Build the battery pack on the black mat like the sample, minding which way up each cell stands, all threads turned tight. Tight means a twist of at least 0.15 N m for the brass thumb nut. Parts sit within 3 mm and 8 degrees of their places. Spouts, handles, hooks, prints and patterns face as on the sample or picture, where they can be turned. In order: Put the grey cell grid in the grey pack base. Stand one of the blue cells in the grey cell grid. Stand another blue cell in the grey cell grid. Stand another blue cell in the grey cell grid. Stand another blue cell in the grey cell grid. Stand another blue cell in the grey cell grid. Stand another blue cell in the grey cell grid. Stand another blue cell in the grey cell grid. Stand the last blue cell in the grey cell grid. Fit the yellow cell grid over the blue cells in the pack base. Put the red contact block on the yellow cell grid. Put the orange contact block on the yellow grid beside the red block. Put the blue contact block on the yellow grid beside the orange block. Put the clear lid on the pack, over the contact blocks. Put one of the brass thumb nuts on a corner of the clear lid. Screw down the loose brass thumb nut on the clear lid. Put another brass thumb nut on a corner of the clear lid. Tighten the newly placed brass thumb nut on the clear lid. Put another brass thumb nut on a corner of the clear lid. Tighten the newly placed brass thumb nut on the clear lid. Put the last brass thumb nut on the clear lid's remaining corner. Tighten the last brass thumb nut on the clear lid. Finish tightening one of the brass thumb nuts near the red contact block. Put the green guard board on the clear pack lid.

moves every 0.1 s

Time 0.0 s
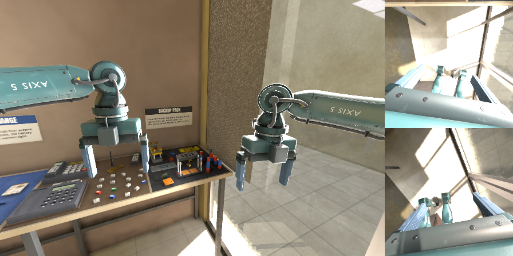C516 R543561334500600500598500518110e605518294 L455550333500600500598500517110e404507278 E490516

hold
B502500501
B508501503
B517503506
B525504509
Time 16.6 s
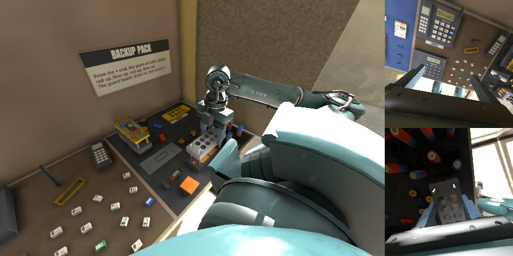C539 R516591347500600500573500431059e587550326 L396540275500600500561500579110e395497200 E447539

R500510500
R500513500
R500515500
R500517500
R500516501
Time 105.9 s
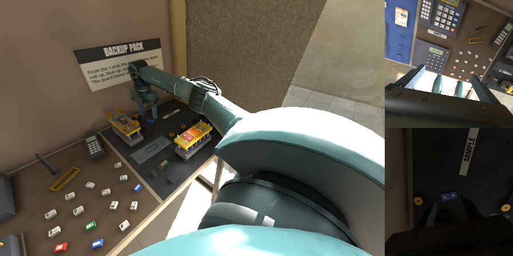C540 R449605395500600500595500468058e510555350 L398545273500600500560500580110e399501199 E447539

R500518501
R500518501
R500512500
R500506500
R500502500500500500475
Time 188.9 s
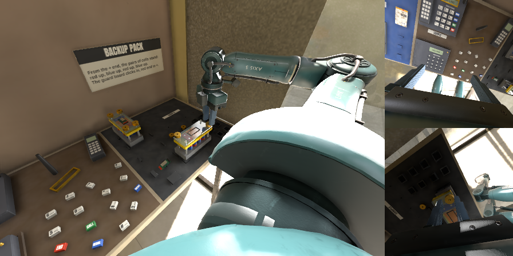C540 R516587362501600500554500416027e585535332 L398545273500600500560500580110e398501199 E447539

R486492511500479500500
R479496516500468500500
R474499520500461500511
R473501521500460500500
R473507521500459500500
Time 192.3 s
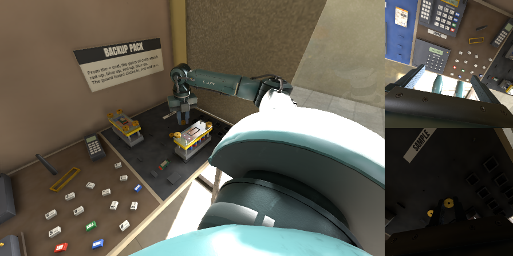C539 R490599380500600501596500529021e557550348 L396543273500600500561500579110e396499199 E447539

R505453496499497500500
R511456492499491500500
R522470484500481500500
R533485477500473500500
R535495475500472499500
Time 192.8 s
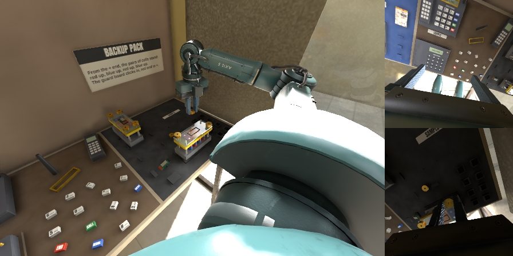C539 R501582372500600501581500558021e567543344 L396543273500600500561500579110e396499199 E447539

R531500478500475499500
R519505486499484500500
R508507494499494500500
R502506499
hold
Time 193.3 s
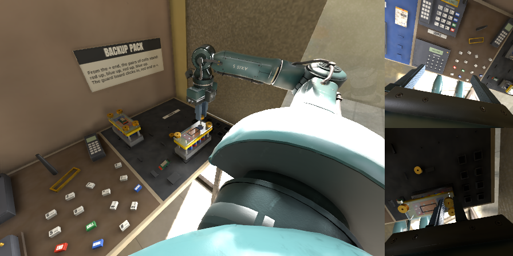C539 R508585367500600500568500573021e577537337 L396543273500600500561500579110e396499199 E447539

R500500500500500500500
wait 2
R499501501
R499503501
R500505501
R500506501
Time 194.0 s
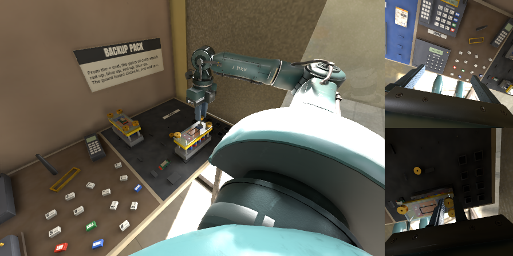C539 R508586367500600500568500573021e577537337 L396543273500600500561500579110e396499199 E447539

R500506500
R500505500
R500504500
hold
hold
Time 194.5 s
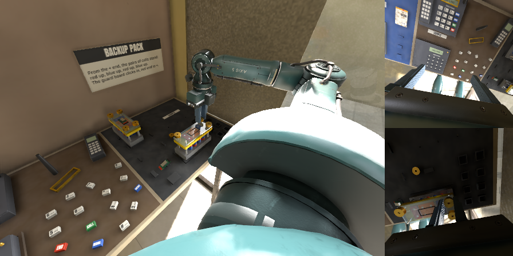C540 R509590368500600500568500573021e578540339 L398545273500600500560500580110e398501199 E447539

R500502500500523500500
R500501500500546500500
R500501500500555500500
R500501500500556501500
R500501500500555501500
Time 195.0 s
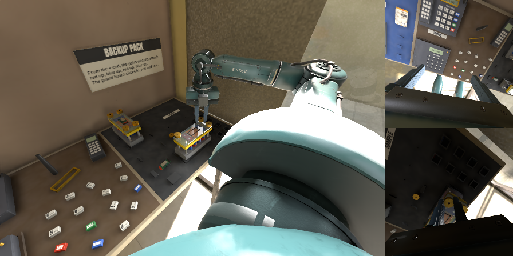C540 R509590368500600500600500495021e578540339 L398545273500600500560500580110e398501199 E447539

R500501500500555500500
R500501500499555500500
R500501500500555501500
R500501500500555501500
R500501500500555500500
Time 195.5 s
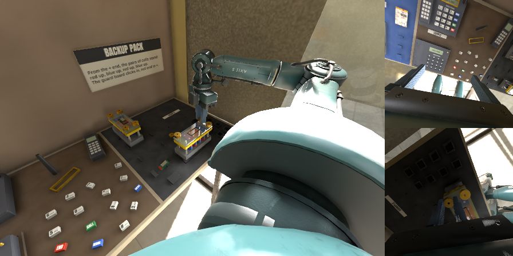C540 R509590368500600500554500416021e579539339 L398545273500600500560500580110e398501199 E447539

R500501500500556500500
R500501500500556501500
R500501500500555501500e500503501
R500501500499555500500
R499501500499555500500
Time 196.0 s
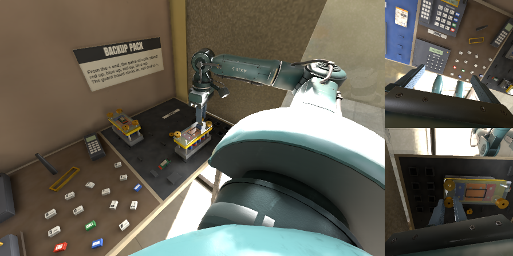C540 R509590368500600500444500417021e578540339 L398545273500600500560500580110e399501199 E447539

R499500500500555501500
R500500500500555501500
R500500500500555501500
R500500500500555500500
R499500500499555501500
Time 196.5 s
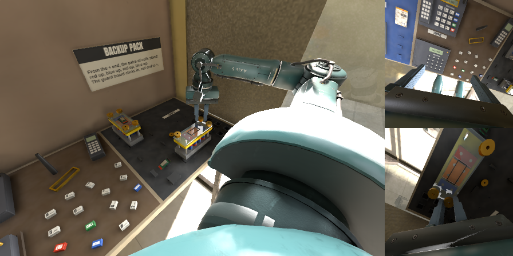C540 R509590368500600500400500507021e578539339 L398545273500600500560500580110e399501199 E447539

R499500500499555501500
R500500500500555500500
R500500500500556500500
R500500500500556500500
R500500500500555501500
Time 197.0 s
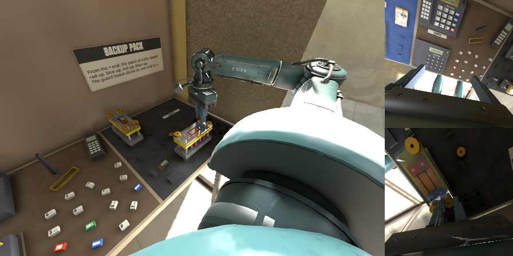C540 R509590368500600500457500590021e578539339 L398545273500600500560500580110e399501199 E447539

R500500500500551501510
R500500500500532500506
R500500500500511500500
hold
R500500500500496500500
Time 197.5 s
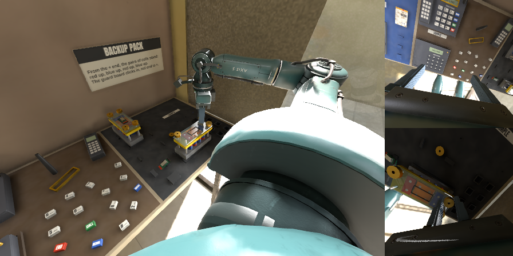C540 R509590368500600500494500600027e579539339 L398545273500600500560500580110e399501199 E447539

R500500500500476500500
R500500501500455500500
R500500501500447500500
R500500500500445500500
R500500500500444500500
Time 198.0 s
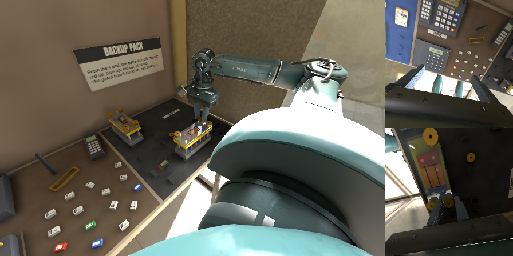C540 R509590368500600500420500560027e578539339 L398545273500600500560500580110e399501199 E447539

R500500500501445500500
R500500500501445500500
R500500500501445500500
R500500500500445500500
R500500500500444499500
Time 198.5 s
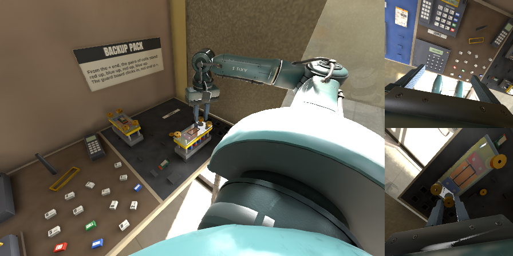C540 R509590368500600500405500469027e579539339 L398545273500600500560500580110e399501199 E447539

R500500500500445500500e499504501 Le499500500
R500500500500445500500
R499499500501445500500
R500501499500445500500
R500500500500445500500
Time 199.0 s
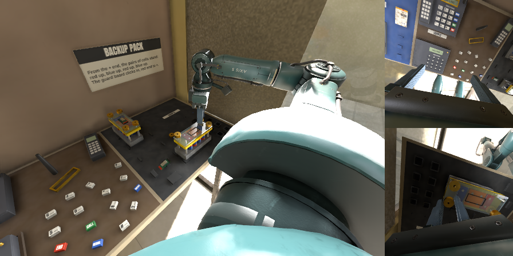C540 R509590368500600500490500400027e578540339 L398545273500600500560500580110e398502199 E447539

R500500500500445500500
R500500500500445500500
R500500500500445500500
R500500500501445500500
R500500500501445500500
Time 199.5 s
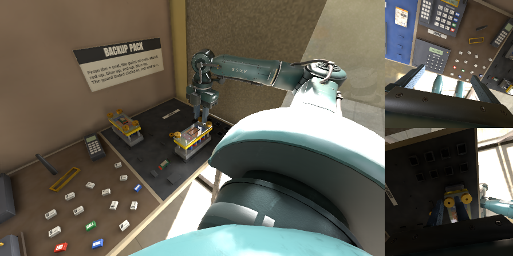C540 R509590368500600500582500442027e578540339 L398545273500600500560500580110e398502199 E447539

R500500500500444500500
R500500500500445500500
R500500500500445500500
R500500500500445499500
R500500500501444499500
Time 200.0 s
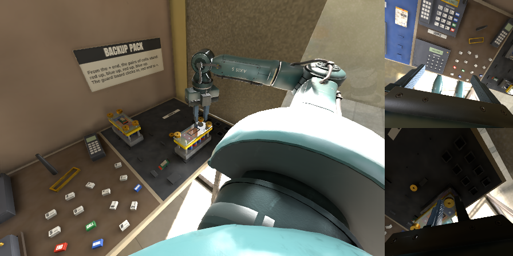C540 R509590368500600500590500543027e578540339 L398545273500600500560500580110e398502199 E447539

R500500500501448500485
R500500500500468500500
R500500500
hold
R500500500500500500500
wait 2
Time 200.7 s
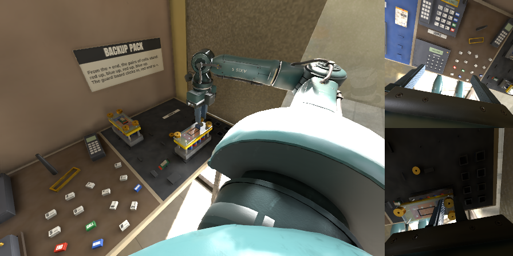C540 R509590368500600500567500574022e578539339 L398545273500600500560500580110e398502199 E447539

R500500500500524500500
R500500500500547500500
R500500500500554500500
R500500500500555501500
R500500500500556501500
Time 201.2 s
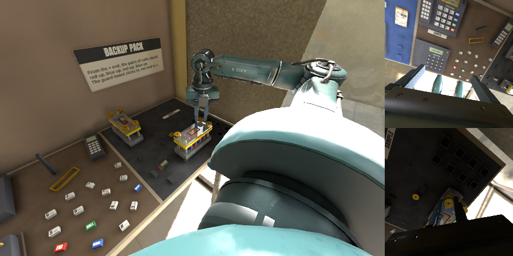C540 R509590368500600500600500496022e578539339 L398545273500600500560500580110e398502199 E447539

R500500500499555501500
R499500500499555501500
R499500500500555500500
R499500500500556500500
R499500500500556501500
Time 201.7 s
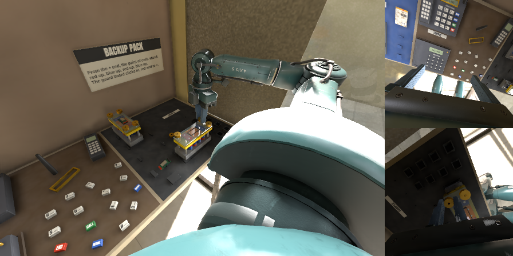C540 R509590368500600500545500411022e578539339 L398545273500600500560500580110e398502199 E447539

R499500500500555501500
R499500500500555500500
R499500500500555500500
R499500500500555501500
R499500500500556501500
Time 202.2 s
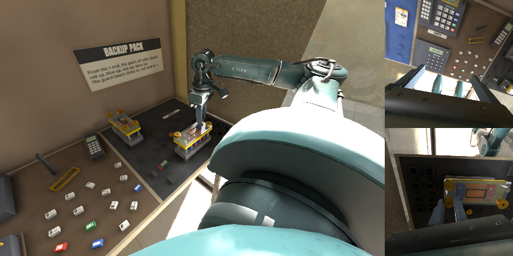C540 R509590368500600500445500417022e578539339 L398545273500600500560500580110e398502199 E447539

R499500501500556500500
R499500501500555500500
R500500501500555501500
R500500500500555501500
R499500501500556501500
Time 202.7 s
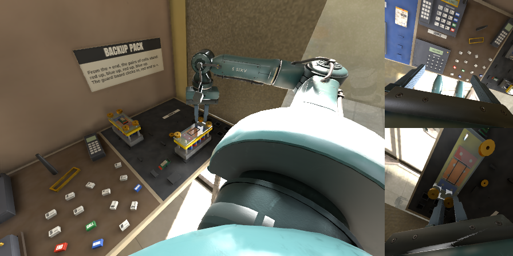C540 R509590368500600500400500497022e578538339 L398545273500600500560500580110e398502199 E447539

R499500501500556501500
R500500501500556500500e500502501
R500500501500555500500
R500500501500555500500
R500500501500555500500
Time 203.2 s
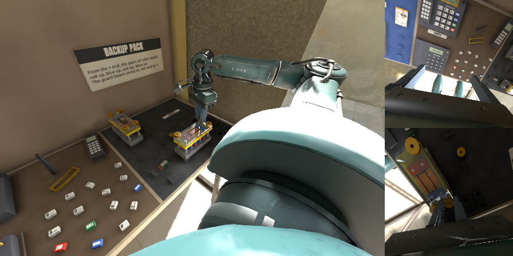C540 R509590368500600500457500591022e578539339 L398545273500600500560500580110e398502199 E447539

R500500500500552500510
R500500500500532501505
R500500500500507500500
R500500500500478500500
R500500500500455500500
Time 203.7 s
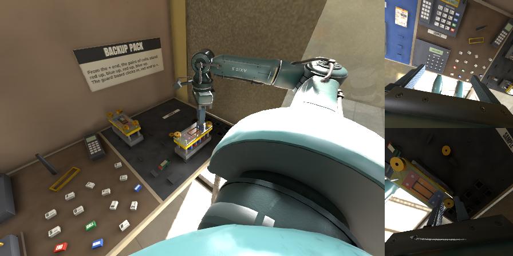C539 R508588367500600500481500598027e577536337 L396542273500600500561500579110e396499199 E447539

R501500500500446500500
R500500500500445500500
R500500500501445500500
R500500500501445500500
R500500500500445500500
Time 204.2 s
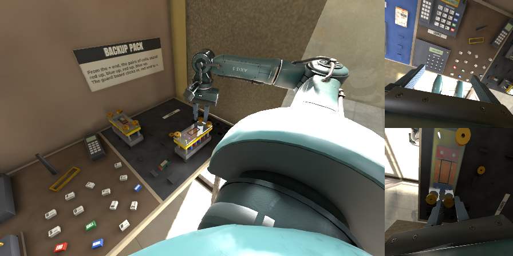C540 R509590368500600500403500522027e579538339 L398545273500600500560500580110e398502199 E447539

R500500500500445499500e499503502
R500500500501445500500
R500500500501445500500
R500500500500444500500
R500500500500445500500
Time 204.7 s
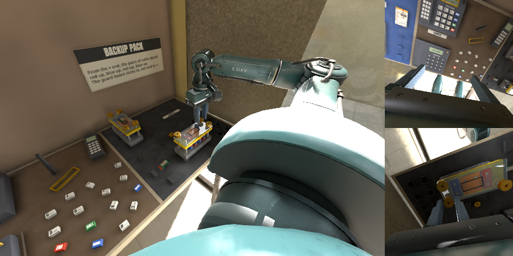C540 R509590368500600500433500426027e578539339 L398545273500600500560500580110e398502199 E447539

R500500500500445500500
R500500500500444500500
R500500500500445500500
R500500500501445500500
R500500500501445500500
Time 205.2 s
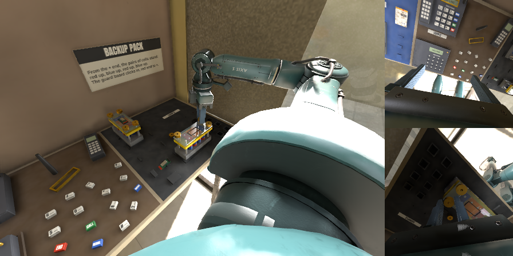C540 R509590368500600500522500402027e579538339 L398545273500600500560500580110e398502199 E447539

R500500500500445500500
R500500500500445499500
R500500500500445500500e499503502
R500500500500445500500
R500500500501445500500
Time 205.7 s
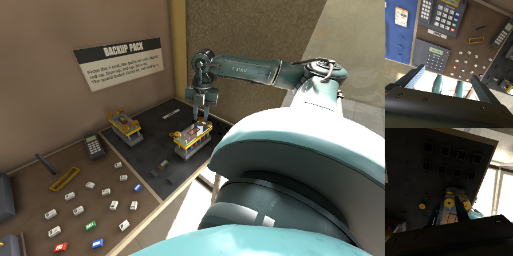C540 R509590368500600500598500481027e578539339 L398545273500600500560500580110e398502199 E447539

R500501500501444500500
R500500500500444500500
R500500500500445499500
R500500500500449499485
R500500500500468500500
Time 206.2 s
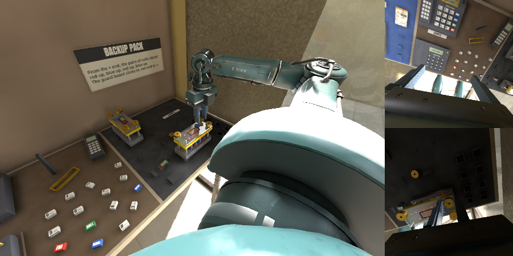C540 R509590368500600500570500571024e578539339 L398545273500600500560500580110e398502199 E447539

hold
hold
hold
hold
R500500500500523500500
R500500500500547500500
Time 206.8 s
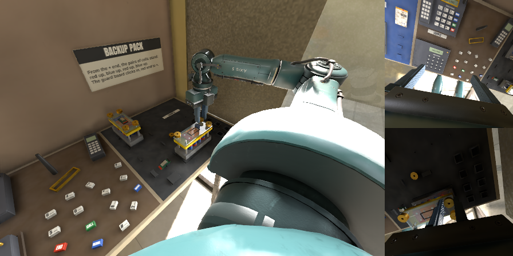C540 R509590368500600500577500564023e578539339 L398545273500600500560500580110e398502199 E447539

R500500500500555500500
R500500500500555500500
R500500500500555501500
R500500500500555501500
R500500500500555501500
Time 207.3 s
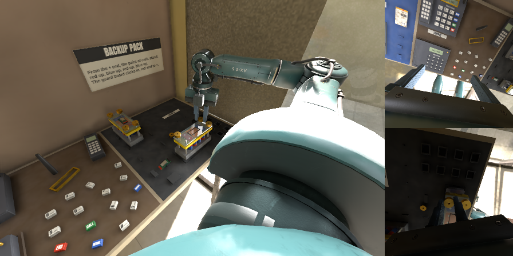C539 R508588367500600500589500454023e577536337 L396542273500600500561500579110e396499199 E447539

R499500500500556501500
R499500500500555501500e500502501
R499500500500555501500
R499500500500556501500
R499500500500555501500
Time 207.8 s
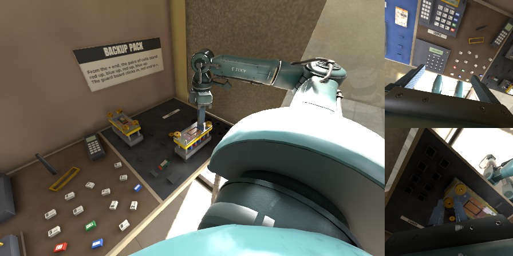C540 R509590368501600500504500400023e578539339 L398545273500600500560500580110e398501199 E447539

R499500500500555501500
R499500500500555501500
R499500500500555501500
R499500500500556501500
R499500501500556501500
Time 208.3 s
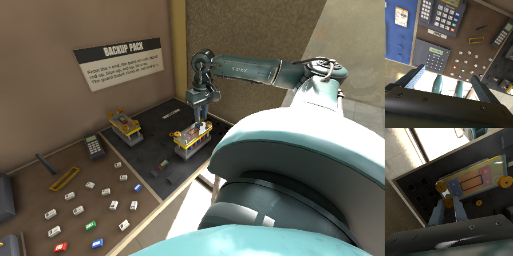C540 R509590368500600500415500447023e578538339 L398545273500600500560500580110e398501199 E447539

R499500501500555500500
R500500501500555500500
R500500501500555501500
R500500501500555501500
R500500501500555500500
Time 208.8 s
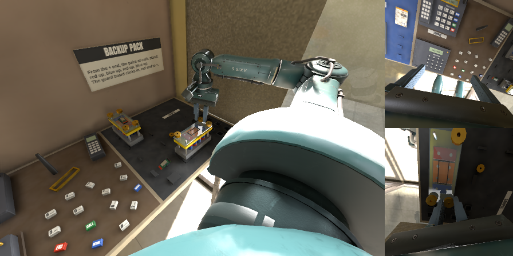C540 R509590368500600500407500538023e578538339 L398545273500600500560500580110e398501199 E447539

R500500501500556500500e501503501
R500500501500556501500
R500500501500555500500
R500500500500551500510
R500500500500532500505
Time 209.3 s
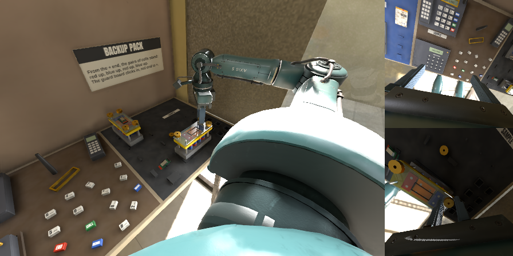C540 R509590368500600500491500600032e578539339 L398545273500600500560500580110e398501199 E447539

R500500500500508500500
R500500500500478500500
R500500500500455500500
R500500500500446500500
R500500500501445500500
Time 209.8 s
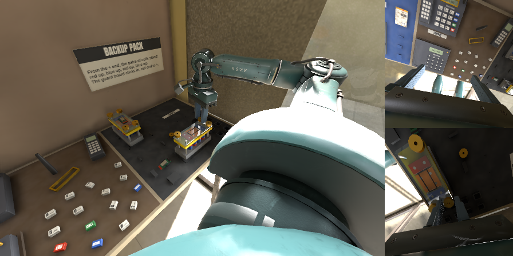C540 R509590368500600500434500575028e578539339 L398545273500600500560500580110e398501199 E447539

R500500500501445500500
R500500500500445500500
R500500500500445500500
R500500500501445500500
R500500500501445500500
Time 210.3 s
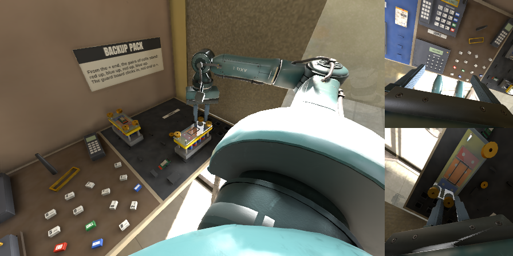C539 R508588367500600500400500491028e577536337 L396542273500600500561500579110e396499199 E447539

R500500500500444500500
R500500500500444499500
R500500500500445500500
R500500500500445500500
R501500500501445500500
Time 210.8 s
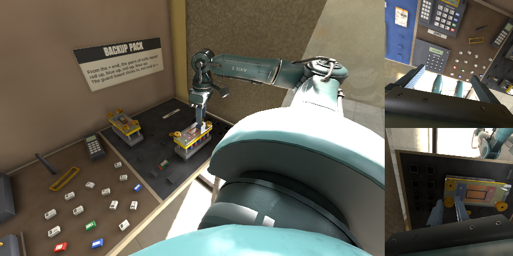C540 R509590368500600500469500405028e578538339 L398545273500600500560500580110e398501199 E447539

R500500500501445500500
R500500500500445500500
R500500500500445500500
R500500500500444500500e500504501
R500500500500445500500
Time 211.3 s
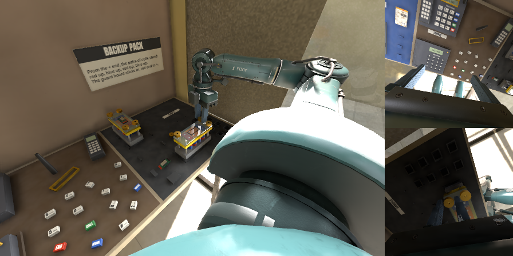C540 R509590368499600500568500427028e579538339 L398544273500600500560500580110e398501199 E447539

R500500500500445500500
R500500500501445499500
R500500500501445500500
R500500500500445500500
R500500500500445500500
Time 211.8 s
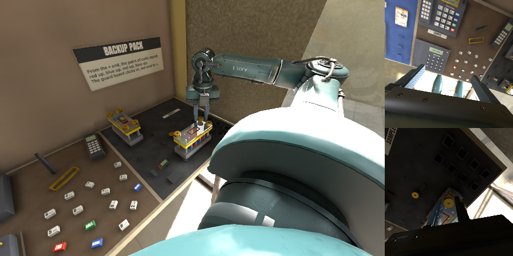C540 R509590368500600500597500522028e579538339 L398544273500600500560500580110e399501199 E447539

R500500500500444500500
R500500500500448500484
R500500500501468500500
hold
R500500500500499499500
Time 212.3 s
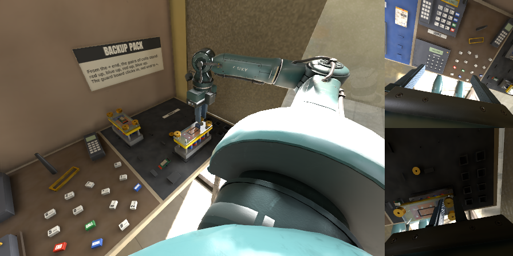C540 R509590368499600500567500574021e579538338 L398544273500600500560500580110e399501199 E447539

hold
hold
R500500500500524500500
R500500500500547500500
R500500500500554500500
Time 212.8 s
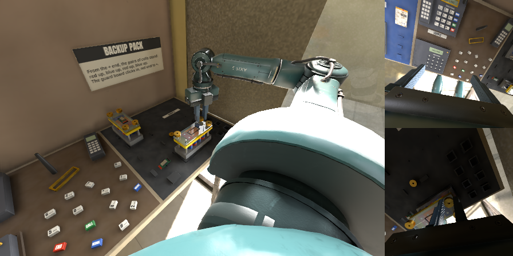C540 R509590368500600500593500537021e578538339 L398544273500600500560500580110e399501199 E447539

R500500500500555500500
R500500500500555500500
R500500500500555500500
R500500500500555501500
R500500500500555501500
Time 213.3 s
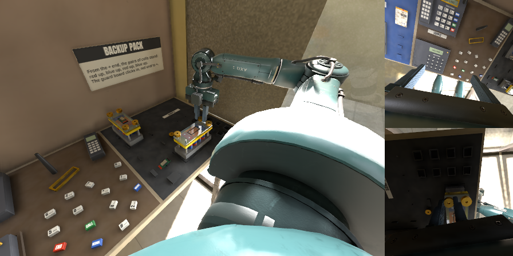C539 R508587367500600500577500437021e577535337 L396541273500600500561500579110e396499199 E447539

R500500500500556501500
R499501500500556501500
R499500500500555501500
R500500500500555501500
R500500500500555501500
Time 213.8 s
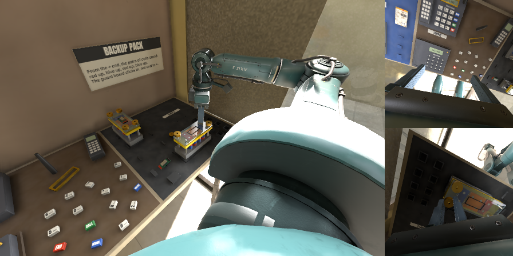C540 R509590368500600500483500401021e578538339 L398544273500600500560500580110e399501199 E447539

R500500500500555500500
R500500500500555500500
R500500500500555501500
R500500500500555501500
R500500500499556500500
